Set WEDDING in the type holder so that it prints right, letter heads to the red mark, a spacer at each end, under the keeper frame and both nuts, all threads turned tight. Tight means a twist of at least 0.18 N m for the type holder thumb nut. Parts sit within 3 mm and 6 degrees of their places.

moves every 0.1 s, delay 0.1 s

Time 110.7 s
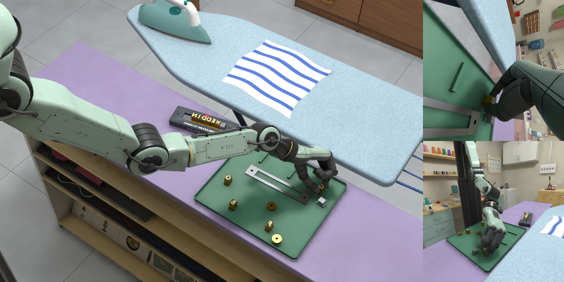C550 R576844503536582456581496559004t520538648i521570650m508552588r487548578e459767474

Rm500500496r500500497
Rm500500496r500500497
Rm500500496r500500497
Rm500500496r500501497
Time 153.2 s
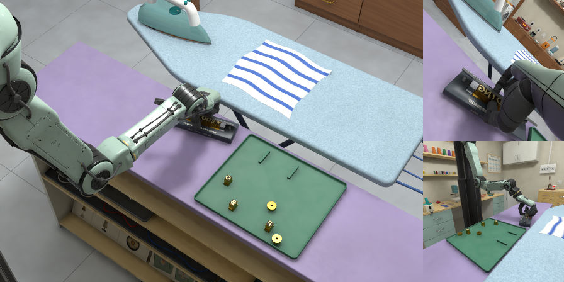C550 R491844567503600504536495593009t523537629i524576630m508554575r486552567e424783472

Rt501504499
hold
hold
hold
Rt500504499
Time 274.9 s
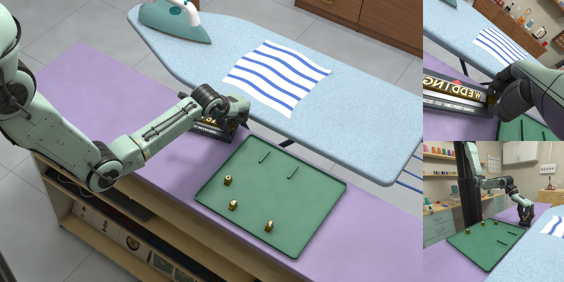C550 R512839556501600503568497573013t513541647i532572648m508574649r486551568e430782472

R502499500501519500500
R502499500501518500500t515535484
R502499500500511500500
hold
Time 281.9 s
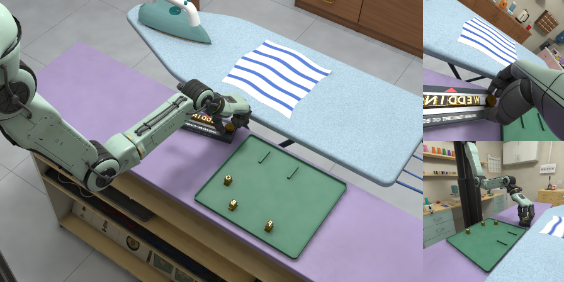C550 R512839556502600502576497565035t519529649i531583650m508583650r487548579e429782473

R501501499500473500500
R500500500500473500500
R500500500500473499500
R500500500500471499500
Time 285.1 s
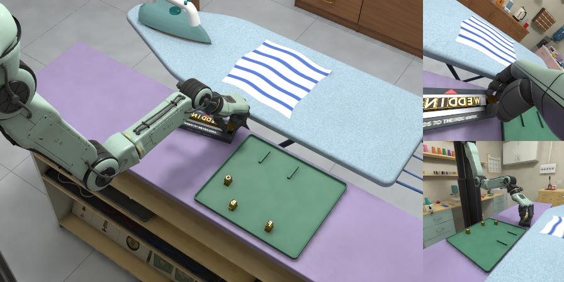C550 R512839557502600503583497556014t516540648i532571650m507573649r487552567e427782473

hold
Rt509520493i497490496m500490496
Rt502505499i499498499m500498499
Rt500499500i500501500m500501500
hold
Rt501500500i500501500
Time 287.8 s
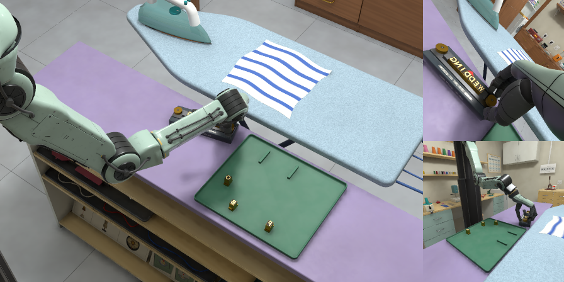C550 R512838556502600503515497599034t519529648i530583650m508582649r487549580e441777475

Rt500508500i500491500m500492500
Rt500510500i500490500m500490500
R500500500t500510500i500495500m500491500
Rt500498500i500499499m500501500
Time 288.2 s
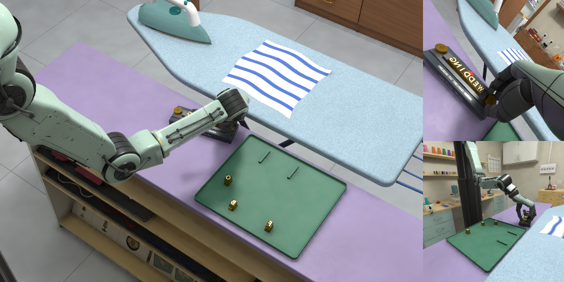C550 R512838557502600503515497599019t519536649i531576651m508574650r487549580e441777475

Rt501510497i499493498m500497498r500500499
Rt503525490i498486495m499489494r500500496
Rt505538483i497479492m499482491
Rt505536484r500500496
R499500500500503500500t505536484i497479492r500500497
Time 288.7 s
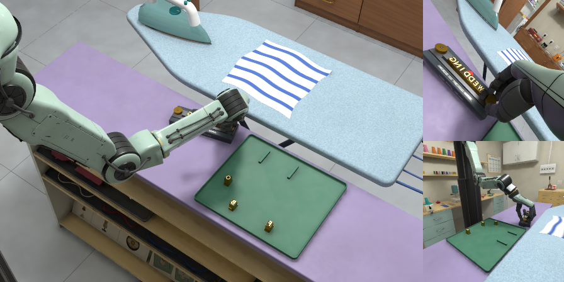C550 R512839556502600503515497599016t519539648i531575650m508572649r487549576e441777475

R499500500500510500500r500500497
R499500500500515500500t505535485r500501497
R500500500500517500500
R500500500500518501500m499482492r500501497
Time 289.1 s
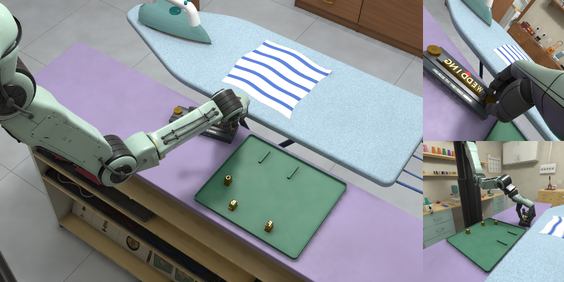C550 R512839556502600503531497595015t516539648i531574650m508573649r487549572e437779473

R500500500501519500500
R501500500500519500500t511535485r500501497
R501500500500519500500
R500500501500518500500t513535485r500501498
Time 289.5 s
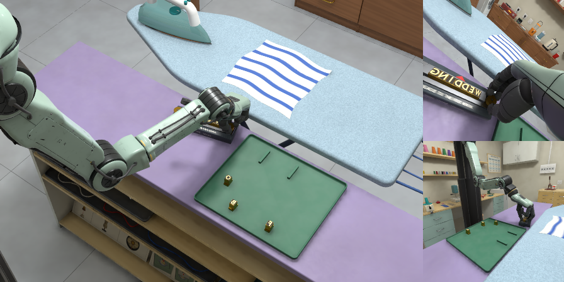C550 R512839556502600503556497583013t513540647i532573649m507570648r487551569e431781472

R499499501500518500500t514535485m500486493r500501499
R499499501500518500500
R500500500500519500500t517534486
R500499500500516500500
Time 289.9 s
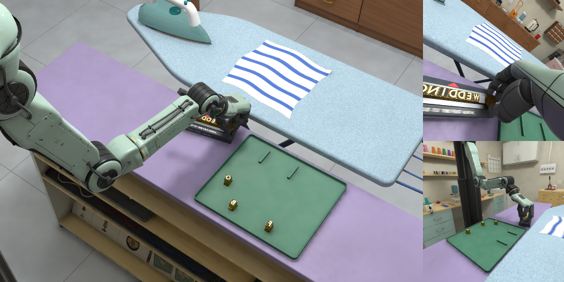C550 R512839556502600503576497564012t511540647i532572649m507571648r487552568e428782473

R500499500500509500500t519533486i495482493m500486493
hold
Rt516532486
Rt515533486
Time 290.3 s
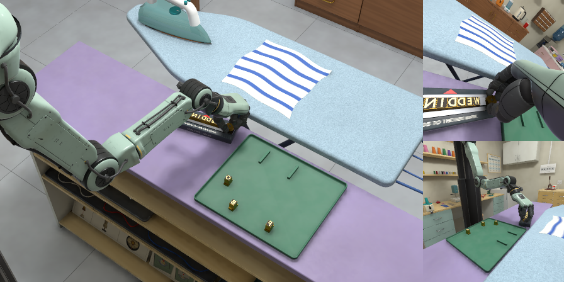C550 R512839556502600503583497556014t516539647i532572649m508572649r487552568e427782473

Rt509521493i497489496m499490496
Rt501504499i499498499m500498499
Rt499500500i500501500m500501500
Rt499500500
Rt500500499m500501500
Ri500500499m500501500
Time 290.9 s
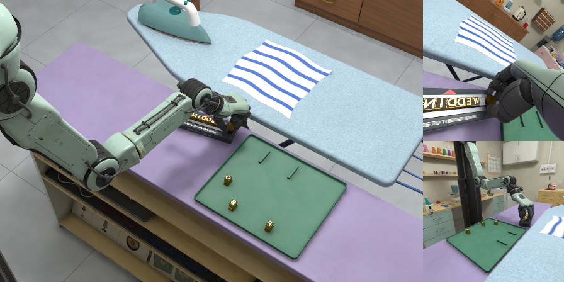C550 R512838556502600503583497555019t516537648i532575650m508574649r487552568e428782473

Rt500497500i500503500m500504500
Rt502492500i499508500m500508500r500498505
R500500500t503491501i498510500r500497507
Rt503495501i499505500r500497508
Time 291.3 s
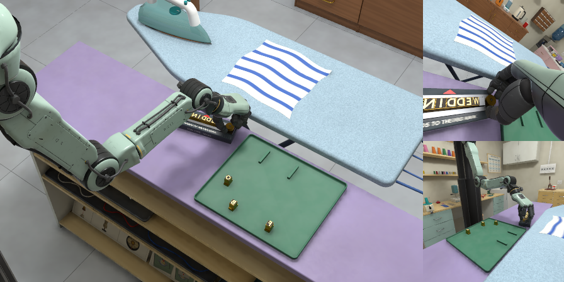C550 R512839556502600503583497555032t517530648i531582650m508581649r487550572e428782473

Rm500502501r500499507
hold
R500500500500496500500t501501500r500500503
R500500500500486500500
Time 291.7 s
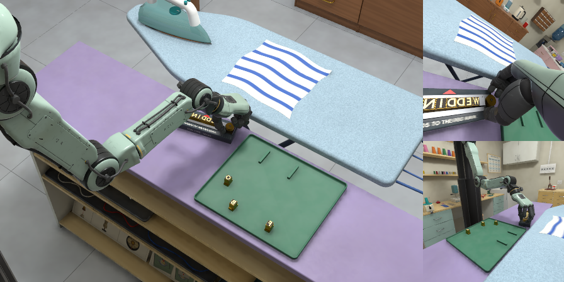C550 R512839556502600503582497557035t519529649i531583650m508583650r487548579e428782473

R500500500500477500500
R500500500500474499500
R500500499500474499500
R500500499499473500500
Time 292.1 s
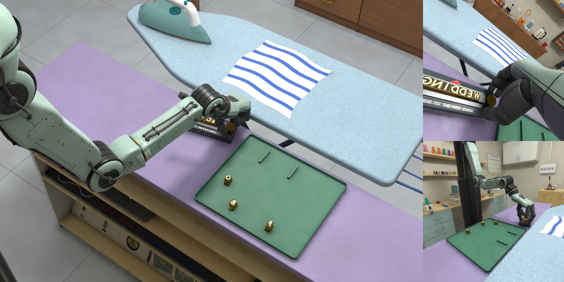C550 R512839556502600503556496583035t519529649i531583650m508583650r487548579e432781472

R500500500499471500500
R500500500500470500500
R500500500500476500500
R500499500500488500500
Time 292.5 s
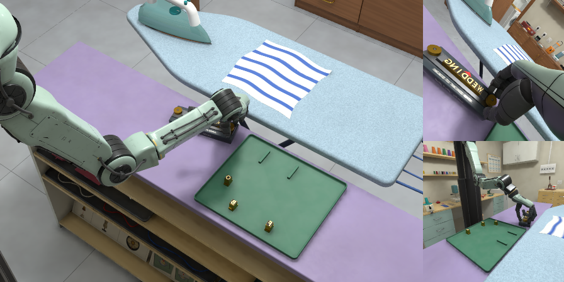C550 R512839556502600503517497598035t519529649i531583650m508583650r487548579e440777475

hold
hold
Rt500503500i500498500m500496499
Rt500506500i500494500m500493499
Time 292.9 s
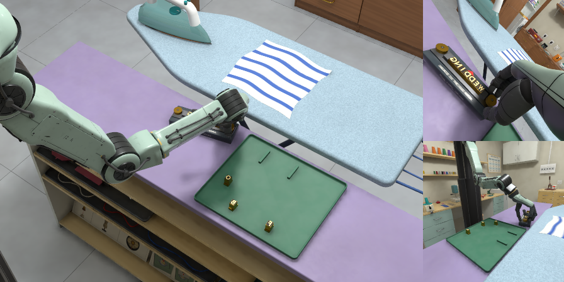C550 R512838556502600503515497599034t519530649i531583650m508582650r487548579e441777475

Rt500509500i500491500m500490500
Rt500511500i500490500m500489500
R500500500t500509500m500496500
Rt501504498i499498499m500499498
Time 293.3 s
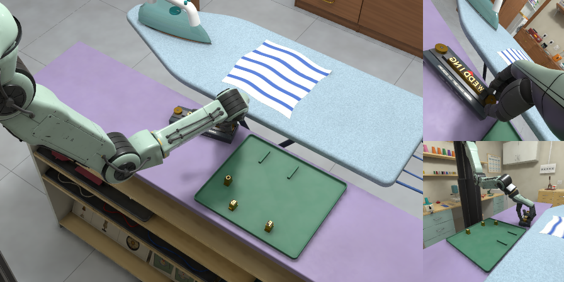C550 R512838556502600503515497599019t519537650i532576651m508573651r487548579e441777475

Rt502519492i498491496m500492495r500501497
Rt504532486i497484493m499485492r500500496
R500500500500503500500t504535485i497481493m499483492
R499500500500511500500t504536485m499483493r500500497
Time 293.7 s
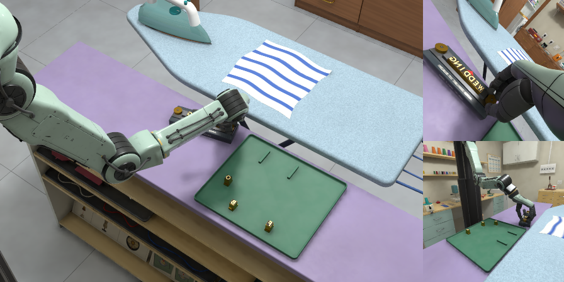C550 R513839556502600503517497599016t519539648i531575649m507572649r487548576e441777475

R499499500501516501500i497481494r500500497
R500499500501518501500t506535485i497482494r500500497
R500500500500518500500m499482492r500501497
R500500500500518500500t510536484m499482491r500501497
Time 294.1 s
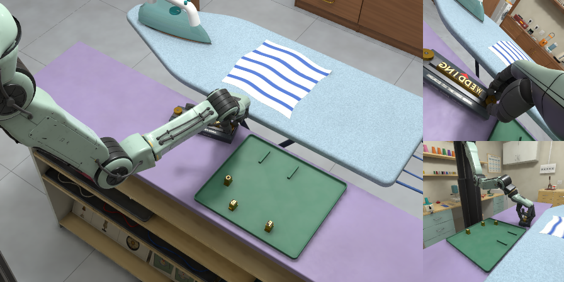C550 R512839556501600503541496591015t514539647i531573649m507574650r487549572e435780473

R501500500500519500500
R500500500500519500500t512535485r500501497
R499499501500518500500t512534485i496482493m501487494
R499499502500518500500
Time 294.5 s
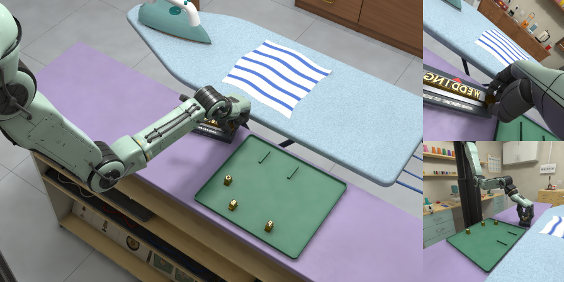C550 R512839556502600503565497576012t513541647i532574650m507570648r487550569e430782472

R499499501500518500500t515534486r500502499
R499499501500519501500
R499499501500516500500
R500499501500508500500t518533486i496483493m498485493
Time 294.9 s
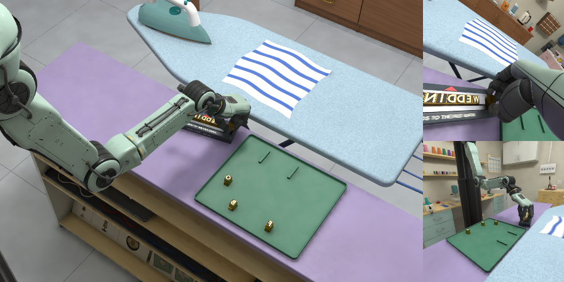C550 R512839556502600503582497557013t511541647i532574649m509572649r487552568e428782473

hold
Rt520532486
hold
Rt510519495i497491497m500492497
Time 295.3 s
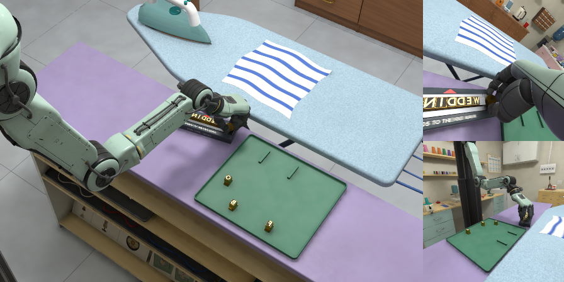C550 R512839556502600503583497556014t517540648i532573649m507571649r487552568e428782473

Rt495503499i500499500m500499500
Rt494501499i500501500m501500500
Rt495501499m500501500
Rt497501499i500501500
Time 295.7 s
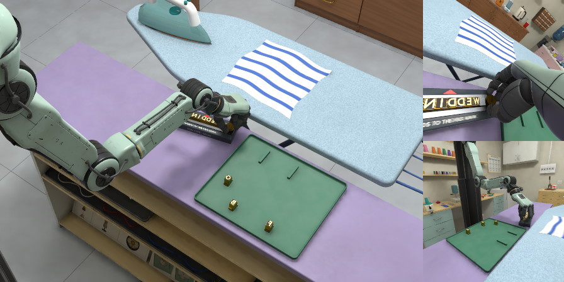C550 R512838556502600503583497555017t513537648i533575650m507573649r487552568e428782473

Rt499500499i500501500m500501499
Rt499497499i500505500m500504499
Rt504492500i499509500m501510500r500498505
Rt506491501r500497508
Rt506494501i499504500r500497508
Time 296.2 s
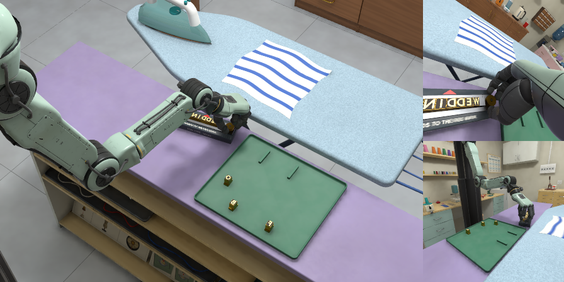C550 R512838556502600503583497555030t513532647i532582650m507580649r487551570e428782473

Rt504498501i499500500r500499506
Rr500499504
R500500500500495500500r500500503
R500501500500485499500
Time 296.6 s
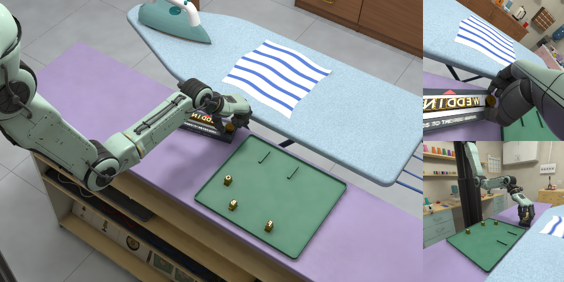C550 R512838556502600503583497556036t519528648i531583650m508583649r487548578e428782473

R500500499500477499500t501501500r500500501
R500500499499474500500
R500500500499473500500
R500500500500473499500
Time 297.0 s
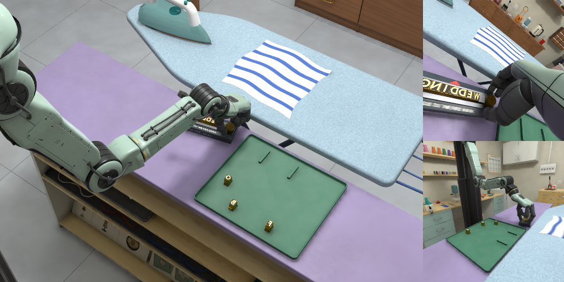C550 R512839556502600502559497581035t519529648i531583650m508583649r487548580e432781473

R500500500500472500500
R500500500500471500500
R501499500500477500500
R500499500500489500500
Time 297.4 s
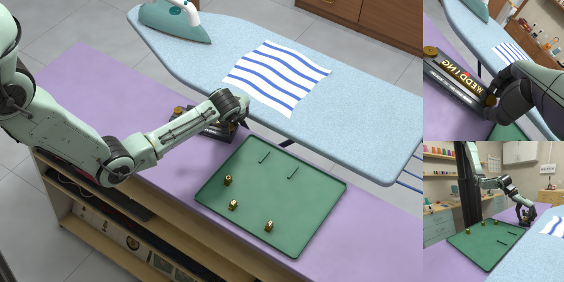C550 R512839556502600503520497598035t519529648i531583650m508583649r487548580e441777475

hold
hold
Rt500502500i500498500m501498500
Rt500506500i500494500m500494500
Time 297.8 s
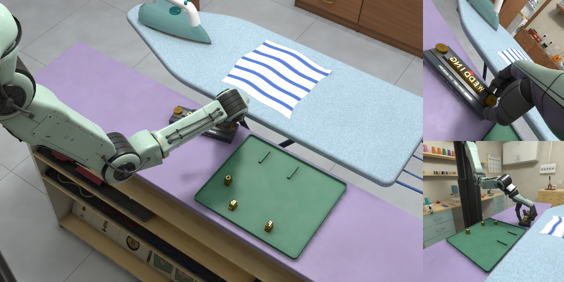C550 R512838556502600503515497599035t519529648i531583650m508583649r487548580e441777475

Rt500509500i500491500m500491500
Rt500510500i500489500m500489500
R500500500i500493500m500494500
Rt501507497i499497498m500499498r500500499
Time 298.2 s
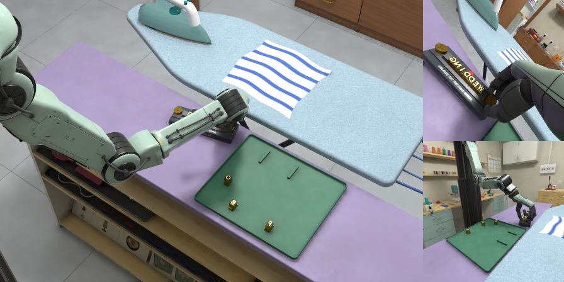C550 R512838557502600503515497599020t519536649i531576651m508574650r487548580e441777475

R500501499t503523491i498491495m499493495r500500497
Rt504535484i497484493m499487492r500500496
R500500500500504500500i497482494m499486494
R499499501500511501500t504534486i497480494m500486494r500500497
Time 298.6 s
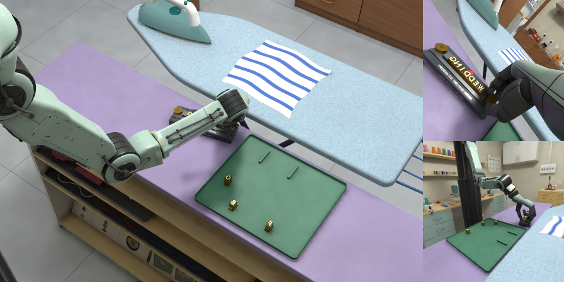C550 R512839556502600503516497599016t520540647i531576649m507573648r487548576e441777475

R499499501500516501500r500500497
R500500501500518500500m500485494r500500497
R500500500500519500500t507534485i497483493r500501497
R500500500501519500500t509534485r500501497
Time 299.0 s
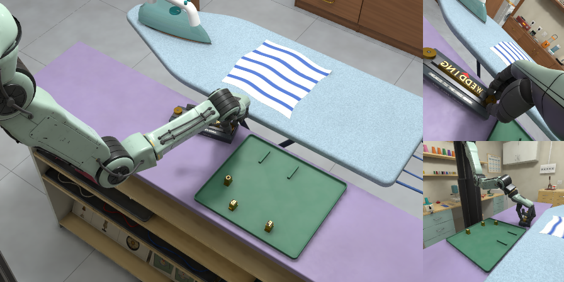C550 R512839556501600503539497592015t515539647i531573649m509574649r487548573e435780473

R501500500501518500500m498483492r500501497
R501499500500518500500t513534485i497485494r500501497
R501499500500519500500
R500499501500519500500
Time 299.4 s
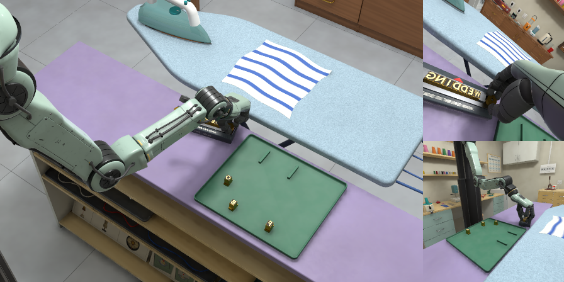C550 R512839556501600503563497578013t513541646i532573649m507571648r487550569e430782472

R499499502500518500500t514533486i496482493m500489495r500502499
R500499502500518500500
R500499501500515500500t517533486
hold
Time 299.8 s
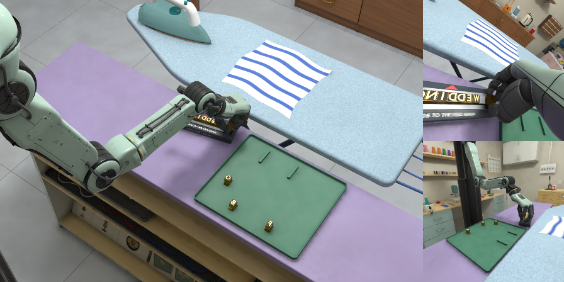C550 R512839556502600503581497558013t512541646i533573649m507572648r487552568e427782473

Rt518533485m500486493
hold
hold
Rt507518494i497491497m499492497
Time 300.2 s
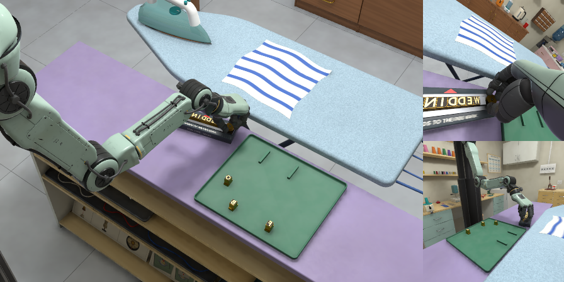C550 R512839556502600503583497556014t517540647i533573649m508573648r487552568e427782473

Rt499500500i500499500m499500500
Rt499499500i500501500
Rm500501500
Rt501500500i500501500
Ri500501500m500502500
Rt501496500i500505500m500505500r500500501
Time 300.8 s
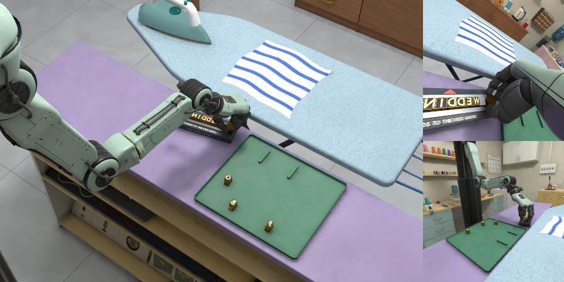C550 R512839556502600503583496555019t516537648i533575649m507575648r487552568e427782473

Rt503492500i500509500m501508501r500498505
Rt503491500i498509500r500499506
Rt502495501i498504501r500499506
R500500500500494500500t501499501r500499506
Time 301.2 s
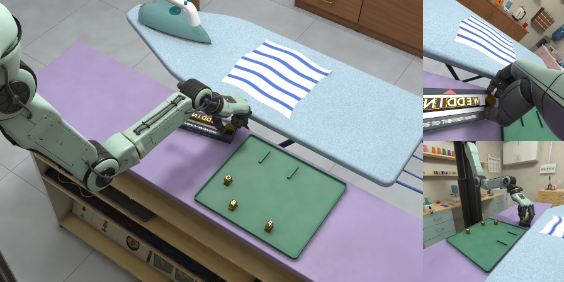C550 R512839556502600503583497555036t519528648i532584649m508582649r487551574e427782473

R500500500500484500500r500498505
R500500500500477500500r500498504
R500500500499474499500
R500500500499473499500
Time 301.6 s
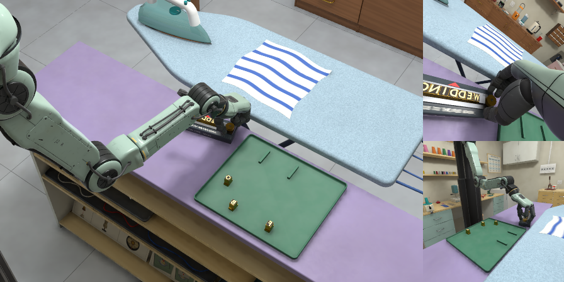C550 R512839556502600503562497578035t519529649i531583650m508582649r487548579e431782472

R500500499500473500500
R500500499500472500500
R500500500500470500500
R500499500500478500500
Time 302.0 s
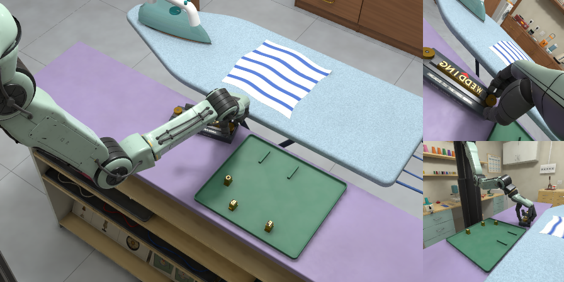C550 R512839556502600503523497597035t519529649i531583650m508583649r487548579e439778474

R500500500500490500500
hold
R500499500i499499500
Rt500504500i499495500m500497501
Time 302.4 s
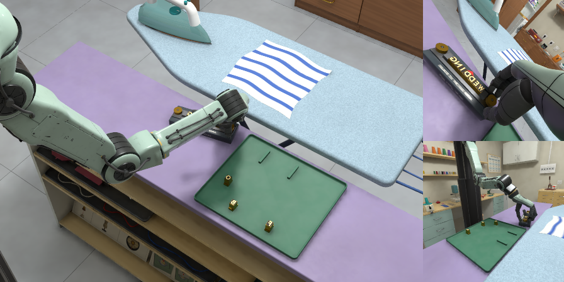C550 R512839556502600503514497599035t519529649i531583650m508583649r487548579e441777475

Rt500507500i500492500m500494501
Rt500510500i500490500m500491500
Rt500511500i500494500m500489500
Rt500504500i500499499m500494499
